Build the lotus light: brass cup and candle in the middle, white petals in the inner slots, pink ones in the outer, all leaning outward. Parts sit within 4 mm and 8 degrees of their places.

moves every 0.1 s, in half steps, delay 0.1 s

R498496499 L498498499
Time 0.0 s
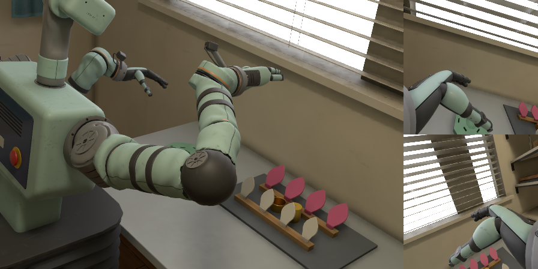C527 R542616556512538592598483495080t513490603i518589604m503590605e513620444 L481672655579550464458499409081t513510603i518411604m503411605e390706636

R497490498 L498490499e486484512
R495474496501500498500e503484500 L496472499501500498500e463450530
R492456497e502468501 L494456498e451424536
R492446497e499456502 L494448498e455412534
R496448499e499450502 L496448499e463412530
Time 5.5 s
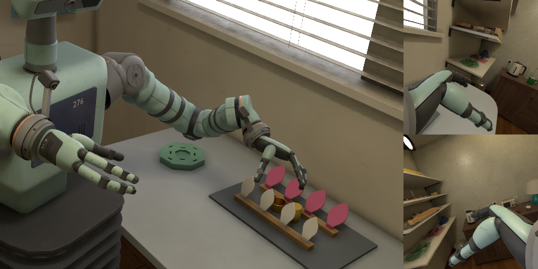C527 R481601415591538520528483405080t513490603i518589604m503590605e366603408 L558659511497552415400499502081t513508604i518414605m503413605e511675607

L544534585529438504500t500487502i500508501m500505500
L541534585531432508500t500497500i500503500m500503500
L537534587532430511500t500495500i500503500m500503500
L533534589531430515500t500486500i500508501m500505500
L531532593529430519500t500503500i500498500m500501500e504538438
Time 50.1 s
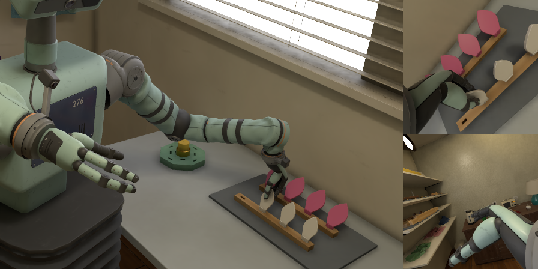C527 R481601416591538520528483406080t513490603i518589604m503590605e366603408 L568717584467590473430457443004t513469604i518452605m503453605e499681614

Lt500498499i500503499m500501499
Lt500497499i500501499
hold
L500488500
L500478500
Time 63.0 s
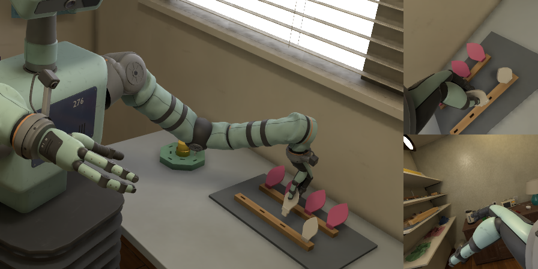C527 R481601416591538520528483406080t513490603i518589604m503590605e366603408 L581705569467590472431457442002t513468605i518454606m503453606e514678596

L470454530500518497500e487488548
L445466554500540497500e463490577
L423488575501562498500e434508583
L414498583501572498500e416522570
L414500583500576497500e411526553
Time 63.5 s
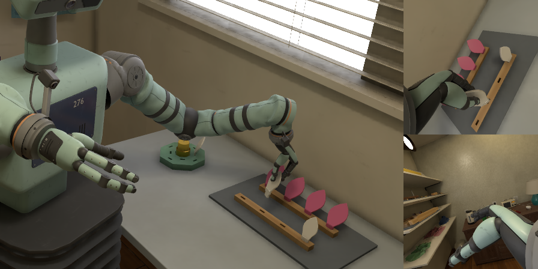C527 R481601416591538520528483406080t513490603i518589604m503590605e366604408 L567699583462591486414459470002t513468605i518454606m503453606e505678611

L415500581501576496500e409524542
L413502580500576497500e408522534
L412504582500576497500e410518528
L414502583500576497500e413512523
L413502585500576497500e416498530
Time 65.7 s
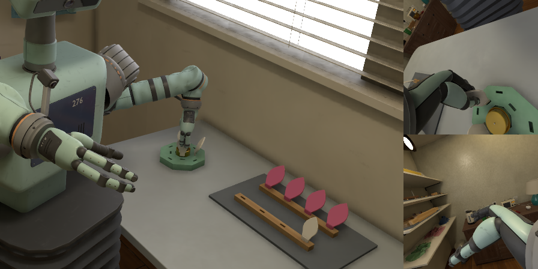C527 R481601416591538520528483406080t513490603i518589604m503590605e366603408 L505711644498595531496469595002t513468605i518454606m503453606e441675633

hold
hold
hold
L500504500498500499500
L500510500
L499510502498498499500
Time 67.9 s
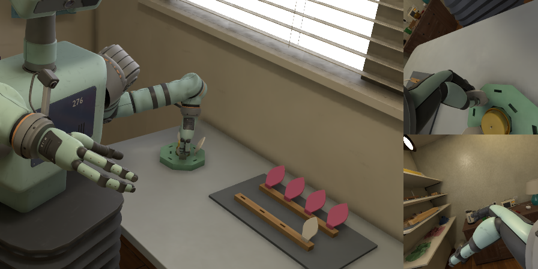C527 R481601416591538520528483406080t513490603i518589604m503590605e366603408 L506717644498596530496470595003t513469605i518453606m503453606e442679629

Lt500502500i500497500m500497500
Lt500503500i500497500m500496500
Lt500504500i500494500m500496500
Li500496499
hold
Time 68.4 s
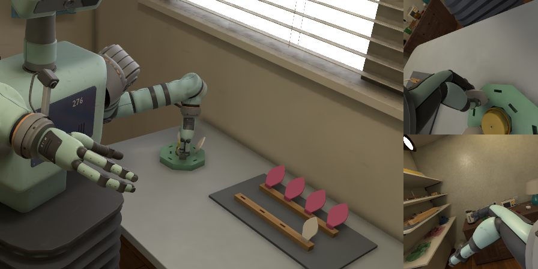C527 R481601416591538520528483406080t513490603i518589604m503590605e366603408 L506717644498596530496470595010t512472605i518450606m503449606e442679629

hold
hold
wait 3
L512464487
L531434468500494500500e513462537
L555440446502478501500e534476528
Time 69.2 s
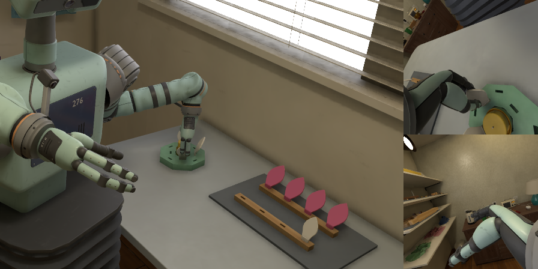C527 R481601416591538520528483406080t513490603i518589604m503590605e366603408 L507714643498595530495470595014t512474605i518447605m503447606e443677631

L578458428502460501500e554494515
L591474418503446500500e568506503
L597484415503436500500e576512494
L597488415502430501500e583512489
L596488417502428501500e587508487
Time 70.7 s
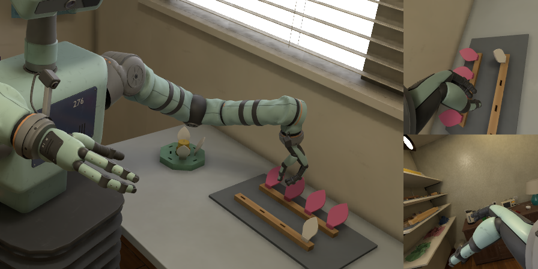C527 R481601416591538520528483405080t513490603i518589604m503590605e366603408 L579700579460591492411459482015t512474605i518447605m503447606e512668613

L584494420500442500500
L570504425500456500500
L533524445498474499500
L499540467500490497500
L490530487
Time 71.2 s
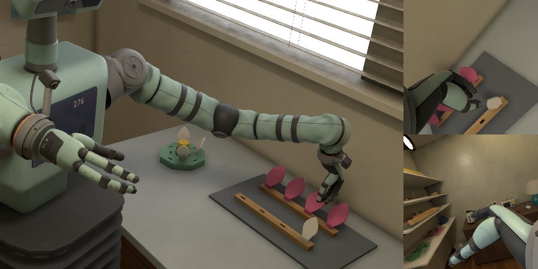C527 R481601415590538520528483405080t513490603i518589604m503590605e366603408 L599701559466590473430456443015t512474605i518447605m503447606e529662587

hold
hold
hold
L492518494
L484536488
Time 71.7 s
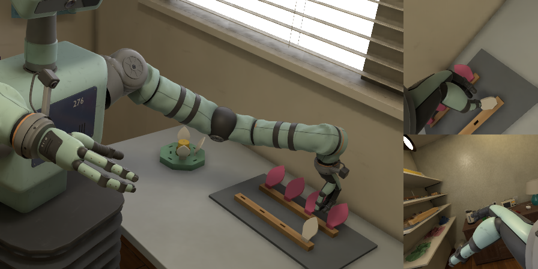C527 R481601416591538520528483406080t513490603i518589604m503590605e366603408 L598705557467590473430457443015t512474605i518447605m503447606e528664586

L481538489
L484532491
L488526493
L489522494
L492510497
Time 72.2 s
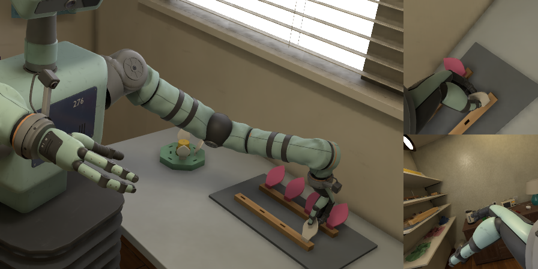C527 R481601416591538520528483406080t513490603i518589604m503590605e366603408 L594715554467590473430457443015t512474605i518447605m503447606e525669586

hold
hold
Lt500495499i500503500m500504499
Lt500492499i500505500m500506499
Lm500506500
Li500505500m500505500
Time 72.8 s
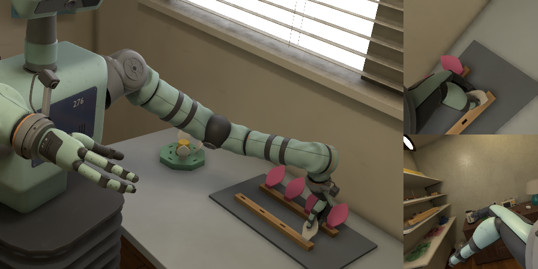C527 R481601416591538520528483406080t513490603i518589604m503590605e366603408 L594717554467590473430457443006t512469604i518450605m503451605e524670586

Lt500501500i500505500m500505500
Li500505500m500500499
Lt501498500i499503500m500501500
Lt501496499i499500499
Lt501495499m500501500
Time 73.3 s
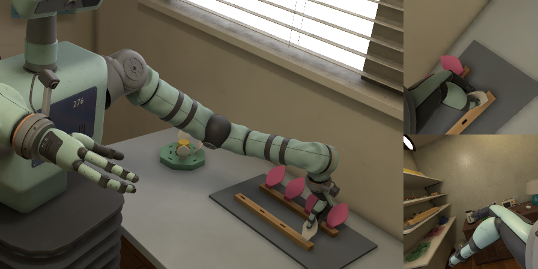C527 R481601416591538520528483406080t513490603i518589604m503590605e366603408 L594717554467590473430457443003t512470605i518455606m503454605e524669586

L499488502t500496499
L499478502
L500468500
L500462503
L500456503
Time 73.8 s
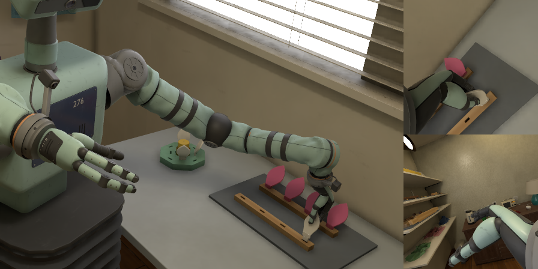C527 R481601416591538520528483406080t513490603i518589604m503590605e366603408 L594712554467590473430457443002t513468605i517453605m503454606e525669586

L500456503
L499472502
hold
hold
hold
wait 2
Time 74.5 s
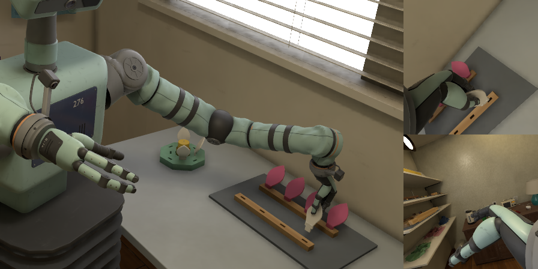C527 R481601416591538520528483406080t513490603i518589604m503590605e366603408 L594706554467590473430457443002t513468605i517453605m503454606e526666587

L496496502
hold
L497496500500498500500
hold
hold
L492462507500508500500
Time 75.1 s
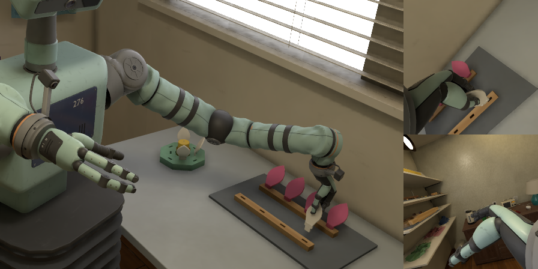C527 R481601416591538520528483406080t513490603i518589604m503590605e366603408 L594705554467590472431457442002t513468605i517453605m503454606e526666587

L483428517500518500500
L461428539500540500500
L440444560500560500500
L432464569500570500500
L429480569500574500500
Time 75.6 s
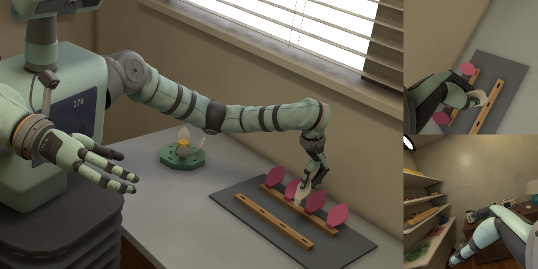C527 R481601416591538520528483406080t513490603i518589604m503590605e366604408 L584691564461591486414458469002t513468605i517453605m503454606e523665599

L430490568500576500500e446520567
L431494566500576500500e442524554
L430498565499576502500e440522550
L428498567499576502500e438518546
L427498568500576500500e438518544
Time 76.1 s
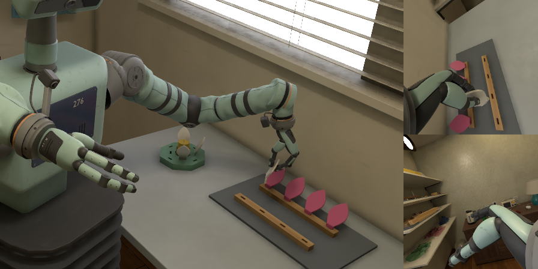C527 R481601416590538520528483406080t513490603i518589604m503590605e366603408 L566690583462592514415460533002t513468605i517453605m503454606e507670617

L426498570500576500500e436510542
L427500568499574502500e435494551
L427498568499574502500
L426498570500576503500e432480552
L426498570500576503500e429472552
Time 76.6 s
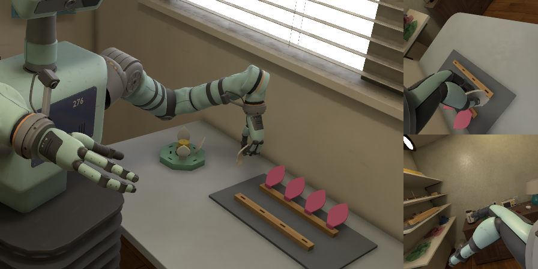C527 R481601416591538520528483406080t513490603i518589604m503590605e366603408 L547690602481592534456461581002t513468605i517453605m503454606e489672629

L426498570499576502500e425464551
L425498571499576502500e420452551
L425496571499576502500e421446546
L427496573499574502500e421444539
L427498573499574502500e421440533
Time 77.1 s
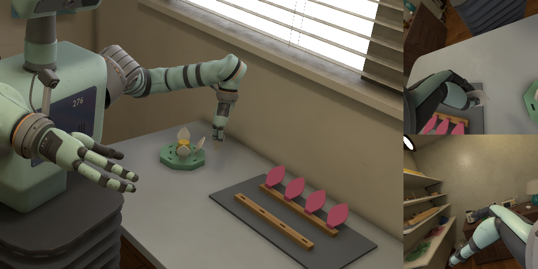C527 R481601416591538520528483406080t513490603i518589604m503590605e366603408 L528690621508592538520461590002t513468605i517453605m503454606e468662642

L427498573500576503500e423450523
L427500573500576503500e423460513
L427502573500574503500e426466505
L428504574500574503500e426470500
L428508574500576503500e429482492
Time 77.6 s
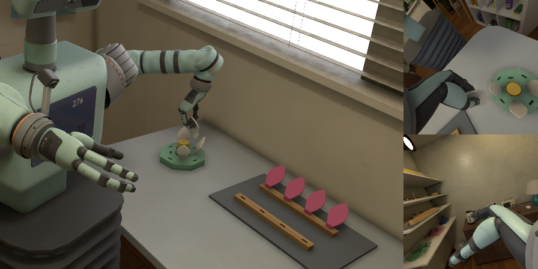C527 R481601416591538520528483406080t513490603i518589604m503590605e366603408 L509690640530593523574462556002t513468605i517453605m503454606e447651647

L428518574500576503500e431502482
L432532572500572503500e437520474
L447556558502558501500e452548464
L465576537502542501500e474572458
L483572517502522501500e487564463
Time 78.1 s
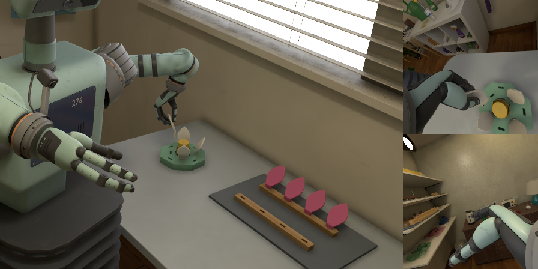C527 R481601416591538520528483406080t513490603i518589604m503590605e366603408 L493700657537593501593463502002t513468605i517453605m503454606e430654641

L495556504502508501500e498542476
L498532499e500522487
L498510499
hold
hold
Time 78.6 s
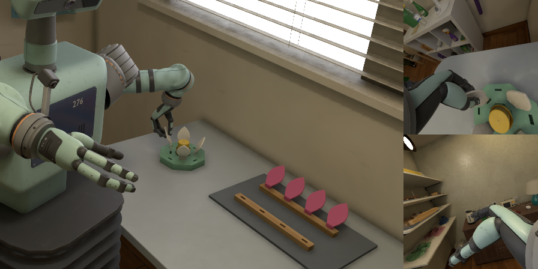C527 R481601416591538520528483406080t513490603i518589604m503590605e366603408 L491711658536593499593464495002t513468605i517453605m503454606e429665635

hold
hold
L503498500
hold
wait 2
L501504498
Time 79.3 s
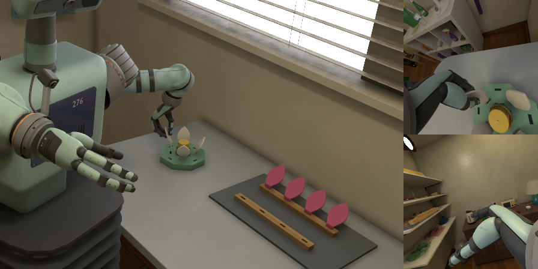C527 R481601416591538520528483406080t513490603i518589604m503590605e366603408 L492711658536593499593464495002t513468605i517453605m503454606e429665635

L501510498
L500510500
L500506500
L498504499
L498504499
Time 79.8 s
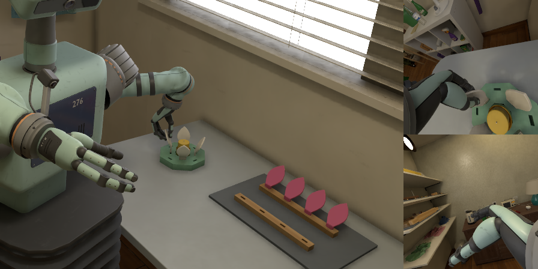C527 R481601416591538520528483406080t513490603i518589604m503590605e366603408 L492713658536593499593464495002t513468605i517453605m503454606e429667634

L500506500
L503508500
L501508498
L500508500
L500506500
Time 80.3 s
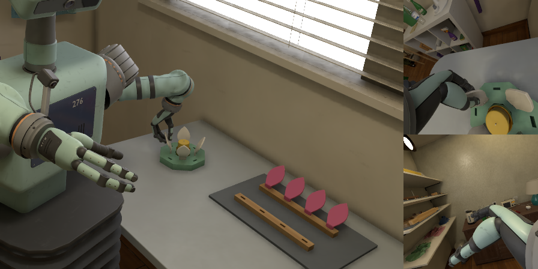C527 R481601416591538520528483406080t513490603i518589604m503590605e366603408 L492716658536593499593464495002t513468605i517453605m503454606e430669633

L500504500
hold
hold
hold
Lt500499500i500501500
Lt501500500i500501500m500501500
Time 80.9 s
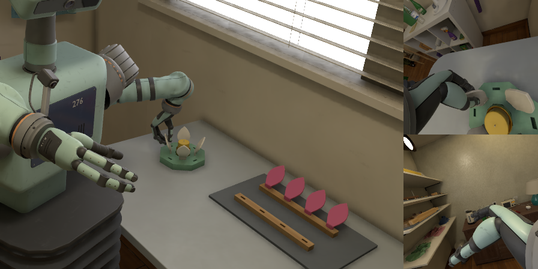C527 R481601416591538520528483406080t513490603i518589604m503590605e366603408 L492717658536593499593464495002t513468605i517453605m503454606e430670632

Lt500501500i500499500m500499500
Lt500502500i500498500m500498500
Lt500502500i500497500m500497500
Lt500503500i500496500m500496500
Lt500504500i500496500m500495500
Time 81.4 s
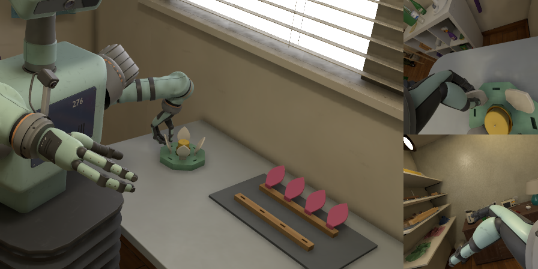C527 R481601416591538520528483406080t513490603i518589604m503590605e366603408 L492717658536593499593464495007t513471605i517451605m503452606e430670632

hold
hold
hold
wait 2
L488472523
L476444539499494502500t500501500i500499500m500498500
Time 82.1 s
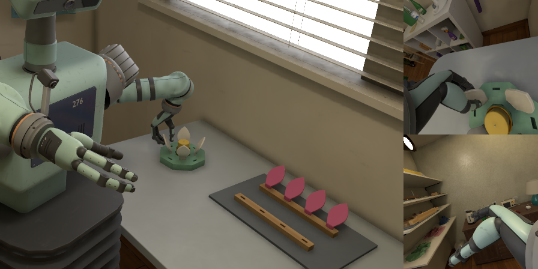C527 R481601416591538520528483406080t513490603i518589604m503590605e366603408 L491716659536593499593464495015t513474605i517447605m503447606e430670632

L470422510498476503500t500507500i500493500m500493500
L477412468496458505500t500513500i500487500m500488500e474386543
L516428435494442508500t500517500i500483500m500484500e514392548
L561454421490432510500t500518500i500482500m500482500
L591476423487428510500t500514500e592458541
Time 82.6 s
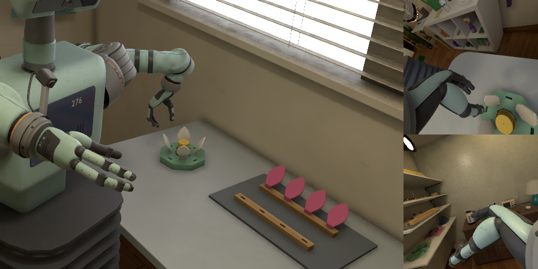C527 R480601416591537520528483406080t513490603i518589604m503590605e366603408 L490698654531595509590468529042t512488605i517433606m503433606e427647642

L605490431487428508500t500508499e600494526
L609496436486428505500e595508516
L609496436486428502500i500499500e587516507
L608496438486428499500
L608496438485428497500
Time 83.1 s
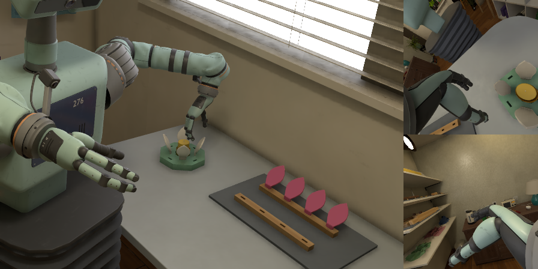C527 R481601416590538520528483406080t513490603i518589604m503590605e366603408 L518696636517598513552480583063t512498604i518423606m503423606e452642650

L608494438485428497500
L608496438486428495500
L610498439489428492500
L610498442488428489500
L610500452488428489500
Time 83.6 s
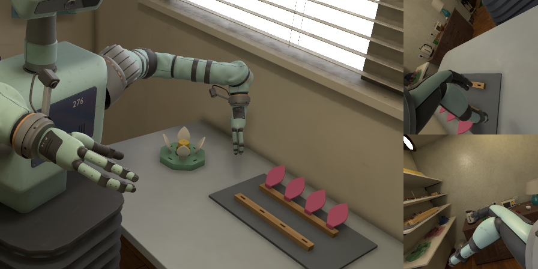C527 R481601416591538520528483406080t513490603i518589604m503590605e366603408 L547696620511599511488490599063t512498604i518423606m503423606e469649647

L612504466491430488500
L609512491494440488500
L595524513496454489500e547536470
L560542517497472490500e529542471
L524550511499488494500e508538479
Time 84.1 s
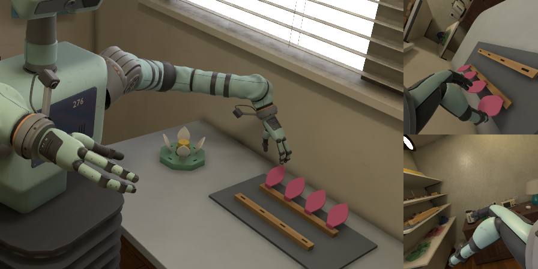C527 R481601416590538520528483406080t513490603i518589604m503590605e366603408 L575701616513599511439499579063t512498604i518423606m503423606e484655641

L505532504
hold
hold
hold
hold
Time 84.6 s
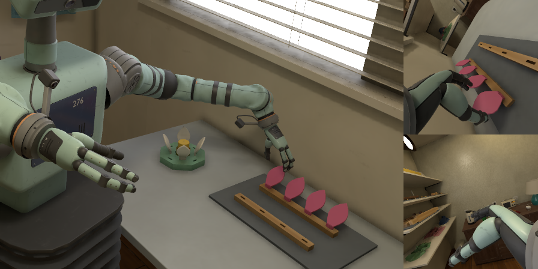C527 R481601416591538520528483406080t513490603i518589604m503590605e366603408 L576707617514598511437500577063t512498604i518423606m503423606e485661638

hold
hold
L497496500
hold
L497496500
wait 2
L500514500
L502532501
L503536502
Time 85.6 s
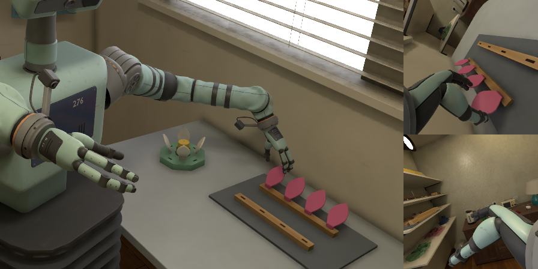C527 R481601416591538520528483406080t513490603i518589604m503590605e366603408 L576710617514598511437500577063t512498604i518423606m503423606e485661638

L503530502
L500526503
L499520502
L499508502
hold
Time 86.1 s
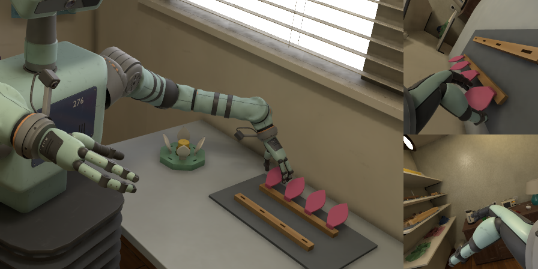C527 R481601416591538520528483406080t513490603i518589604m503590605e366603408 L577718618514598511437500577063t512498604i518423606m503423606e486666634

hold
Lt500496501i500501500m500503500
Lt500490501i500507500m500508500
Lt500489500i500511499m500511499
Li500510500m500505500
Lt500502500i500499500m501500500
